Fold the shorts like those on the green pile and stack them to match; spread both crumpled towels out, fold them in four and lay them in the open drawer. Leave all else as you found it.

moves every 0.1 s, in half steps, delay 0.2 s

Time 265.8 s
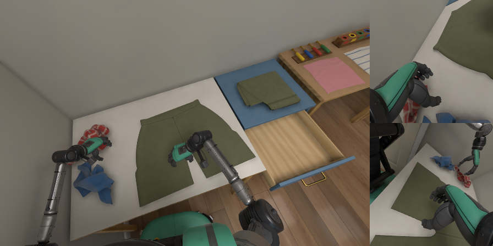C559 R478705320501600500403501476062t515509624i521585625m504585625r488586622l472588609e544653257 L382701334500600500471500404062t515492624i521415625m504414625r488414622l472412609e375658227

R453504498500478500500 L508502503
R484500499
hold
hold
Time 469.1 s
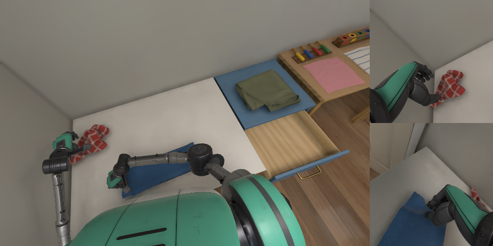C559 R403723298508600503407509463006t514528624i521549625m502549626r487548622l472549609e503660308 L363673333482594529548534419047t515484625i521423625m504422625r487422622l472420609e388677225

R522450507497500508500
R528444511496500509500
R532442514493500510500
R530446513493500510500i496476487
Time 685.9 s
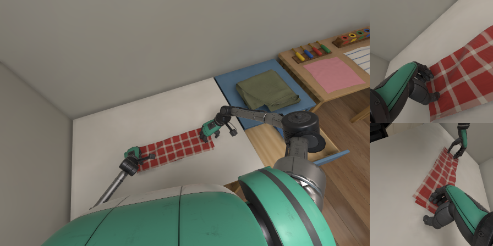C559 R517723361509600502405510472042t515518624i521574625m504576625r488576622l473577610e578625317 L420725333499600503537503407041t516481625i521424625m504425625r487424621l472422609e393660232

Rm500498500
Ri499498500
R502500501m500497499 L500500500499502502500
R502488501500500500500 L500486500499512502500t496502499
R499474502499500502500i500498499 L503470499498520499500
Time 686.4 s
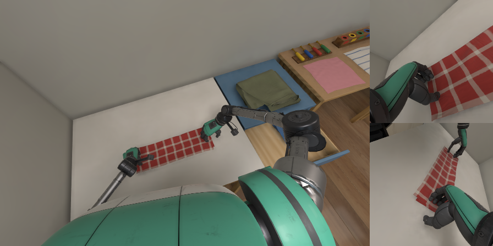C559 R518723361509600503405510472043t515518624i521577626m504576625r488576622l473577610e578625317 L419725332499600503537503407041t517481625i521424625m504425625r487424621l472422609e392660231

R496462502499500504500m500501500 L503460499498524499500t499500499
R497464501499500504500m500501501 L503462499500524500500t501499500
R498478499i500501500 L503476499500516500500t502499500
R500492500
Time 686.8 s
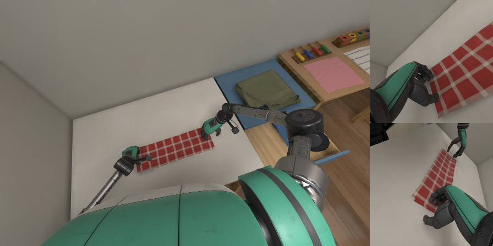C559 R518718362508600503404508472041t515518624i521574625m504574625r488576622l473577610e580623317 L419720332499600501525502403043t513483624i521424625m504425625r487424621l472422609e388656231

hold
hold
hold
R486498503499500502500t500497500i500503500m500503500r500503500l500503500 L508496498500516500500t500504500i500497500m500496500r500496500l500496500
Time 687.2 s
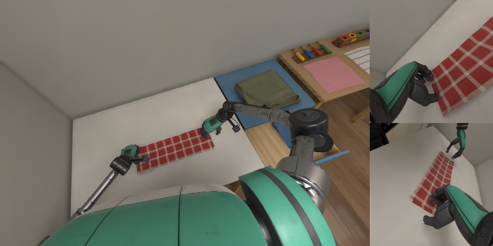C559 R518715362507600502404507472042t515518624i521575625m504575626r488576622l473577610e581621316 L419717332499600501518502402042t515482624i521424625m504425625r487424621l472422609e386654231

R473496504t500492500i500509500m500509500r500509500l500506500 L518492495500530500500t500509500i500491500m500490500r500491500l501494500e479478503
R468494505498498503500t500486500i500514500m500514500r500514500l500513499 L522492495501536498500t500514500i500486500m500486500r500486500l501489500
R468494508t500486500i500513500m500513499r500513500l500513498 L520494494501536498500t500513500i500487500m500487500r500487500l500490499
R468494508t500491500m500508500 L520494494500536500500r500492500l500494499
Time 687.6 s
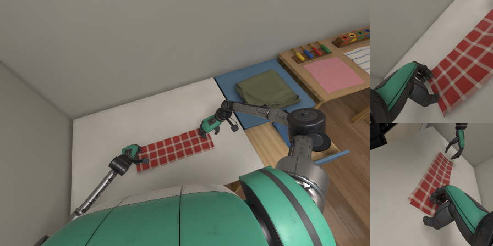C559 R515715362506600502404506472048t515515624i521578625m504578626r488579622l473580610e580622317 L421716331499600502508502400049t515485624i521421625m504421625r487420621l473419609e384652231

R470494506501500503500m500504500 L522492495500536500500m500497500l500496499
R470494506499498504500 L522492495500536500500
R468496505 L522492495498536499500
R470494506501500503500e477500513 L522492495498536499500
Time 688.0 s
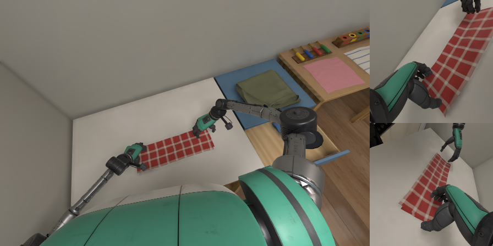C559 R508714364504600501404504471074t515502624i521591625m504591625r488592622l473593608e576623319 L426715330500600502481502402074t515498624i521408625m504408625r487408621l473409609e381648232

R470494506499500504500 L522492495501536498500
R468494508 L523494494501536498500
R468494505499498502500 L523494494500536500500
R468492508499498502500 L520492494500538500500
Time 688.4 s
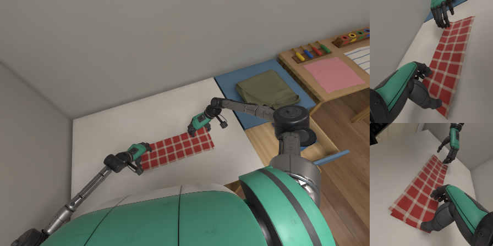C559 R502713365501600500405501470075t515502624i521591625m504592625r488592622l473593608e571624321 L431713329500600502455502411075t515498624i521408625m504408625r487408621l473408608e379644235

R468494508499498504500 L520492494500538500500
R468496505 L522492495498536499500
R469496504 L525494498498536499500
R461498498499500502500 L537500503500534500500
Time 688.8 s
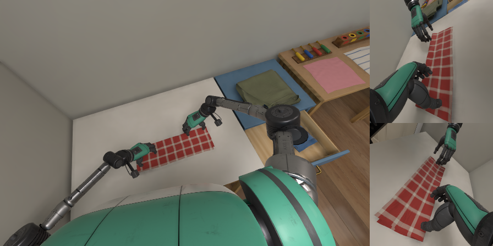C559 R495712367499600499405499468075t515502624i521591625m504592625r488592622l473593608e566625323 L435712328501600502433502426075t515498624i521408625m504408625r487408621l473408608e378642239

R452504490 L547506509500532500500
R448508485e467502507 L552508512500532500500
R448508485 L553508513500530500500
R447506487 L554508512500530500500
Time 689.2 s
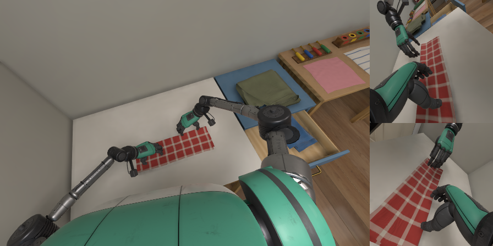C559 R486712366498600499405498468075t515502624i521591625m504592625r488592622l473593608e560627324 L443712328501600501416501445075t515498624i521408625m504408625r487408621l473408608e381643246

R448508485 L554510512500528500500
R444510483 L554512516501518498500e535510542
R441516480 L557518518
R439518477 L559520520
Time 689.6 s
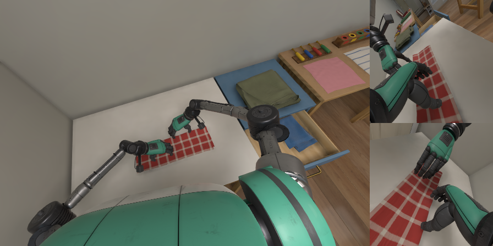C559 R475714363498600498405498468075t515502624i521591625m504592625r488592622l473593608e552628326 L454714331501600501406501465075t515498624i521408625m504408625r487408621l473408608e389646255

R442518479502500501500 L556520520500500500500
R464518489 L534520513
R489518495e481506497 L512520503
R501520498 L501520498
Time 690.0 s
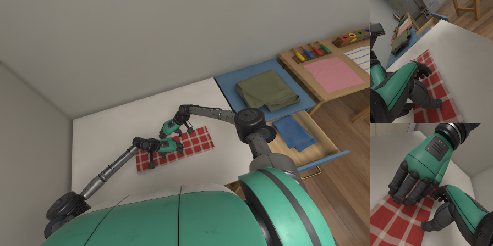C559 R462717359498600499405498468075t515502624i521591625m504592625r488592622l473593608e543631325 L467718335502600500405502468075t515498624i521408625m504408625r487408621l473408608e397649262

R500520500 L499518497
R501522498 L498520499
R500518500 L500520500
R500512500
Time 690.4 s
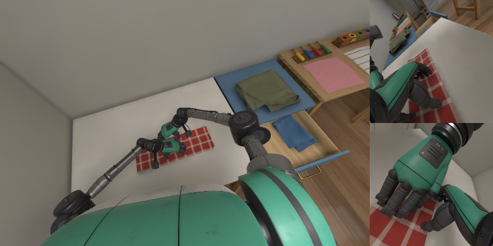C559 R460722358498600499405498468075t515502624i521591625m504592625r488592622l473593608e539633324 L468722335502600501405502468075t515498624i521408625m504408625r487408621l473408608e400651263

hold
hold
hold
Lt501499501
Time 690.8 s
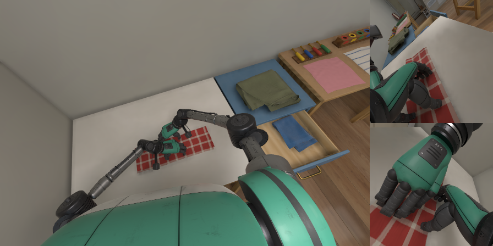C559 R460724359498600499405498468075t515501624i521591625m504592625r488592622l473593608e538635323 L468725335502600501405502468075t515499624i521408625m504408625r487408621l473408608e401652263

Rt500504500i500496500m500497500r500497500l500497501 Lt501495501i500504500m500503500r500503500l499503501
Rt500509500i500490500m500492500r500492500l500492501 L500502500t500489500i500510500m500508500r500509500l499509501
Rt500513500i500487500m500488500r500488500l500488501 Lt500489500i500513500m500512500r500512500l500512500
Rt500513500i500487500m500488500r500488500l500489500 Lt500489500i500513500m500512500r500512500
Rt501512500i500488500m500488500r500488500l500489500 Lt500489500i500512500m500512500r500512500l500509499
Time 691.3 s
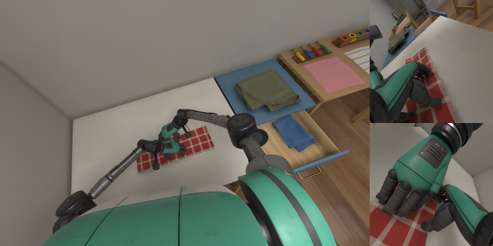C559 R460724359498600499405498468066t515504624i521584625m504587625r488586622l473586610e538635323 L468725335501600501405502468064t515493624i521415625m504414625r487414621l473416610e401652263

R500504500t501511500i500488500m500488500r500488500l500489500 Lt500489500i500512500m500512500r500512500l499512500
Rt500511500i500490500m500488500r500489500l500490500 Lt500490500i500511500m500512500r500511500l500506500
Rt500511500i500496500m500495500r500495500l500496500 Lt501490500i500504500m500505500r500505500l500505500
Rt500511500i500497500m500495500r500496500l500497500 Lt501496500m500501500r500505500l500504500
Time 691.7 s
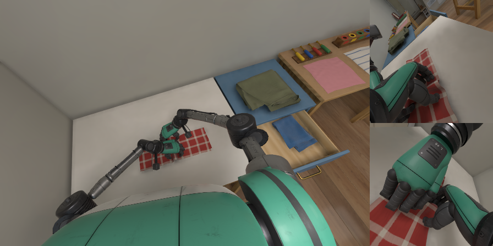C559 R460724359498600499405498468039t515516624i521569625m504571625r488571622l473571609e538635323 L468725335501600501405501468037t514482625i521430625m504429626r487429622l472430609e401652263

Rt501507499i500496499m500497499r500495500l500495500 Lt502484496i500508498m500505498r500507500l500507500
Rt502522494i500486497m500492498r500492500l500493500 Lt503470490i500517495m500511497r500507500l500506500
Rt504535486i499479493m501488496r500493500l500493500 Lt505462483i499522492m500513495l500504500
Rt504533485i499481492m501488496r500495500l500495500 Lt503474488i499516494m500510497r500504500l500504500
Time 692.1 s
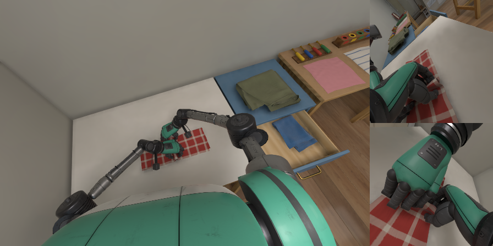C559 R460724359498600499405498468023t515525624i521563625m504565625r488564622l472565609e538635323 L468725335501600501405502468018t516470623i521438624m504435624r487437622l472436609e401652263

Rt502518492i499487495m500492498r500495500l500495500 L498502499t502485494i499513496m500506498r500504500l500504500
Rt501510496i500491497m500495499r500496500l500496500 Lt501492498i500510498m500505500r500504500l500504500
Rt500504499i501494499m500497500r500496500l500496500 Lt501497500i500508499m500503500r500504500l500504500
Rt500501501i501495500r500496500l500496500 Lt500500501i501506499m500503500r500505500l500504500
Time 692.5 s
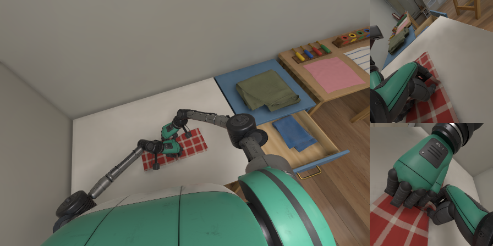C559 R460724358498600499405498468001t516540620i520555623m504558623r488556622l472558610e538635323 L468725335502600501405502468001t516458620i520442624m504442623r487442622l472441609e401652263

Rt500498502i500496500m500497501 Lt500501501m500503500l500504500
Rt499498502i500497500r500497500l500498500 Lt500501501i500503500r500504500
Rt499498501r500497500l500497500 Lt500501501l501502500
Rm500498500 Lt500501500i500501500m500501500l501502500
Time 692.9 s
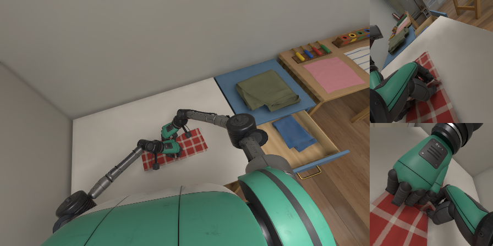C559 R460724359498600499405498468003t516537622i521554625m504556625r488552622l472554610e538635323 L468725335502600501405502468003t515463623i521445624m504444624r487447622l472445609e401652263

Rt499498501i500498500r500498499 Li500501500r500502499
Lt501500500m500500501l500502500
Rr500499500l500499500 Lt500500501
Rm500498500r500499500
Rl500499500 Lr501502500
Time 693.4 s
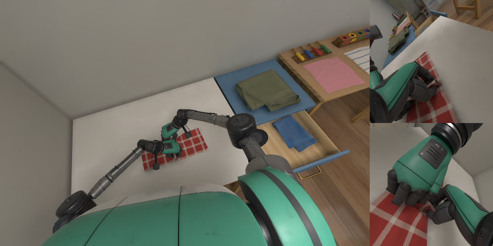C559 R460724358498600499405498468004t516535624i521553625m504555625r488549621l472551610e538635323 L468725335502600501405502468005t515466623i521446625m504445625r487449622l472448609e401652263

Lm500501500l500501500
Rr500499500l501499500
hold
Rt499499500 Li500501500r500502500l500501500
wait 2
Rt500508498i500494499m500496499 Lt501490497i500506498m500503499
Rt502522492i499487495m500493497 Lt503477491i499513495m501507497r500501499
Rt504534483i498480490m500489494 Lt505464482i499520491m501511495
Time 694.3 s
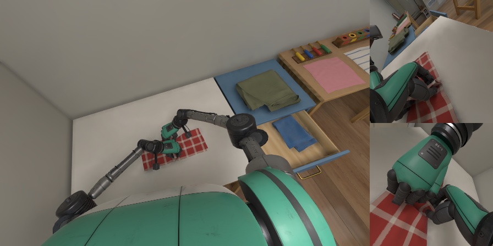C559 R460724358498600499405498468004t516534624i521553625m504554625r488547621l473549610e538635323 L468725335502600501405502468005t515466624i521446625m504446625r487451622l472450609e401652263

Rt504538480i497477489m501488494 Lt506462479i499521489m501512494
L498502499i499522489r500502500l500501500
R502502501i497477488 L498500499t506462479
Rt504538479i497476488m500486494 Li499523489m501512494
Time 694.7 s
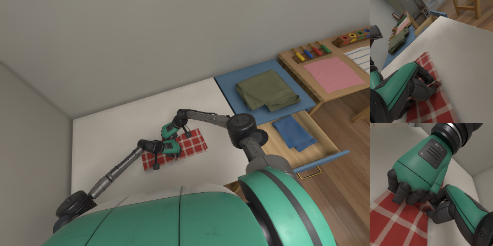C559 R460724359498600499405498468000t516537623i522551626m504553625r488547621l473549610e538635323 L468725335502600501405502468001t514463623i520447625m504448625r487451622l472450609e401652263

L500500500t506461479
R503494499 L500492500
R503484499t504539479i497475488 L500482500i498524489m499513494
R500472500m497487493 L500472500
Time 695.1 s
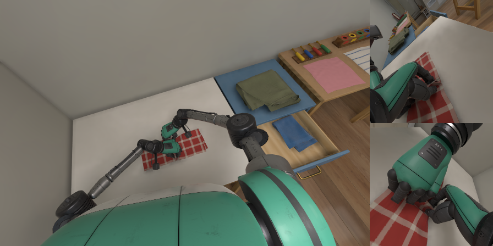C559 R460724359498600499405498468000t517536624i521551626m508552626r488547621l473549610e538635323 L468725335502600501405502468001t515463624i520447626m506448625r487451623l472451609e401652263

R500468500t504540478i497475487 L501468498t506460478i498525488
R500468500m497487493 L501468498t506459478i497526488m503513494
R500470500 L501470498
R501468503 L498470499i497526487
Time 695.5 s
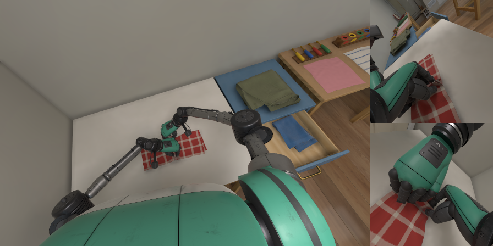C559 R461718359498600499405498468000t517536624i521550626m508551626r488547621l473549610e541632325 L468719335502600501405502468000t515463624i521448626m502449625r487452623l472451609e399650263

R499468502t505540478m502486493e510476511 L500468500t505458477m498513493
R500468500 L501468498
R502470501t505541478i497474487 L499470497m499514492e488486504
R500476500 L500476500t505458477i497526487
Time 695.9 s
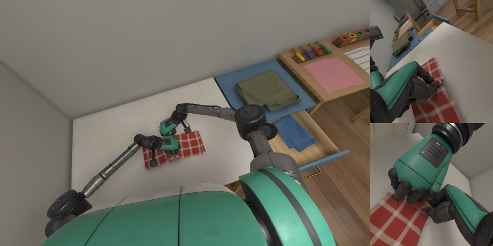C559 R460712359498600499405498468000t516537624i521551626m502549625r488547621l473549610e544628326 L468712335502600501405502468000t516464624i521448626m504449626r487452623l472451609e397648263

R500488500
Rm503487493 L501498498
Ri497473486
Rt504541477m503487493
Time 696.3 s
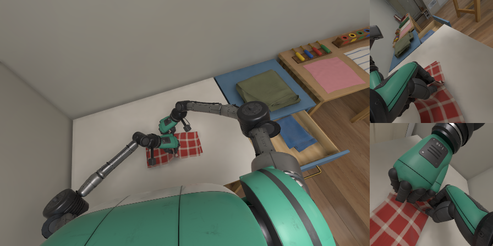C559 R461708358498600499405498468000t516537624i521551626m502549626r488547621l473549610e546625327 L468709335502600501405502468000t516463624i521448626m503450626r487452623l472451609e395646263

hold
hold
Rt504541477
hold
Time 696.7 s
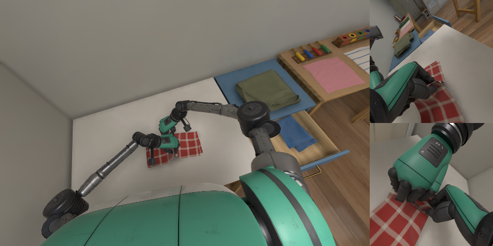C559 R460708359498600499405498468000t517537624i521551626m503549626r488547621l473549610e546625327 L468708335502600501405502468000t516463624i521448626m503450626r487452623l472451609e395646263

R500488500 L500488500
R500472500 L500472500
R500460500501500498500 L500462500
R500460500 L499460497
R500460500 L499460497499500502500
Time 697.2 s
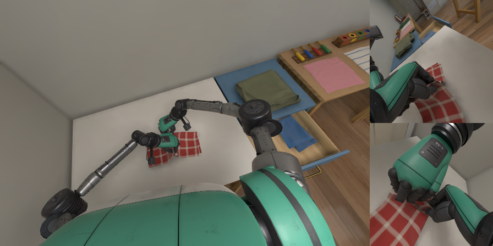C559 R461704359498600499405498468000t517537624i521551626m503549626r488547621l473549610e547623328 L468705335502600501405502468000t516463624i521448626m503450626r487452623l472451609e394645263

R500460500 L500460500
R499460502 L502460501
R499460502e507474504 L500460500
R500460500e507472504 L501460498
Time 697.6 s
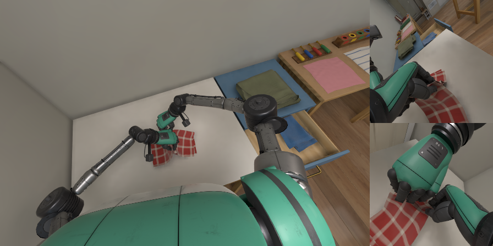C559 R460695358499600500405499468000t517537624i521551626m503549626r488547621l473549610e549619329 L468696335501600500405501468000t516463624i521448626m503450626r487452623l472451609e392643264

R502460501 L499460497
R500460500 L501460498
R500460500 L500460500
R500460500499500497500 L500460500501500503500
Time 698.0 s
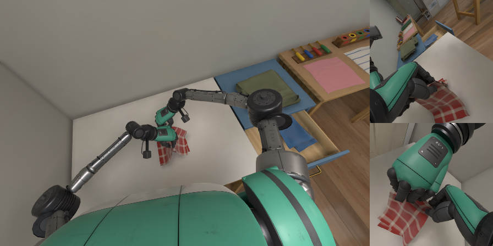C559 R460687359499600500405499468000t517537624i521551626m503549626r488547621l473549610e551613330 L468688335501600500405501468000t516463624i521448626m503450626r487452623l472451609e391640265

R499460502 L500460500
R499460502 L501460498
R500460500 L501460498
R500460500e507476500 L500460500
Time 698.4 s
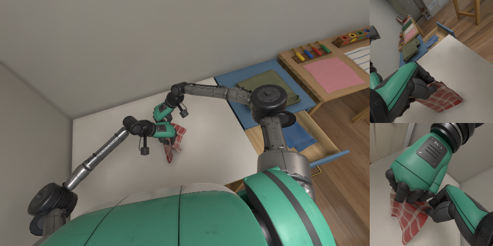C559 R460679359500600500405500468000t517537624i521551626m503549626r488547621l473549610e552609330 L468679335500600501405500468000t516463624i521448626m503450626r487452623l472451609e390637266

R499460502e503476502 L500460500e495480508
R500472500 L501472498
R500488500 L499488497
hold
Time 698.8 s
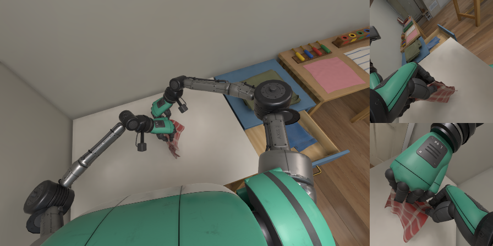C559 R460670359500600500405500468000t517537624i521551626m503549626r488547621l473549610e553605330 L468671335500600501405500468000t516463624i521448626m503450626r487452623l472451609e389634268

L500500500
hold
hold
hold
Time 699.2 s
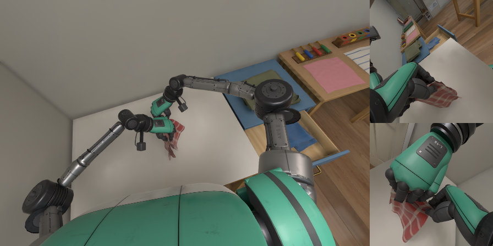C559 R460670358500600500405500468000t517537624i521551626m503549626r488547621l473549610e554604330 L468670335500600501405500468000t516463624i521448626m503450626r487452623l472451609e389633268

hold
hold
hold
hold
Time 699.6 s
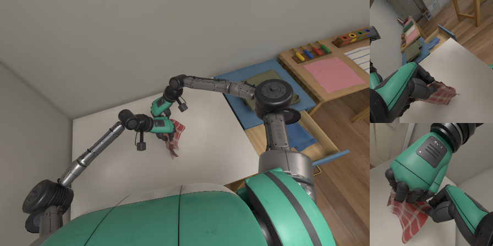C559 R460670358500600499405500468000t517537624i521551626m503549626r488547621l473549610e554604330 L468671335500600501405500468000t516463624i521448626m503450626r487452623l472451609e389633268

hold
hold
hold
hold
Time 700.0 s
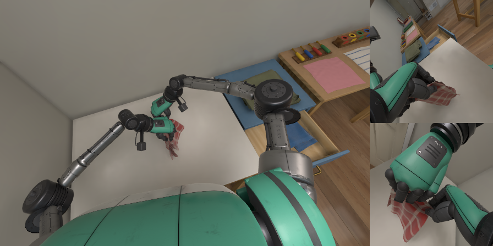C559 R460670358500600499405500468000t517537624i521551626m503549626r488547621l473549610e553604330 L468671335500600501405500468000t516463624i521448626m503450626r487452623l472451609e389633268

hold
hold
hold
hold
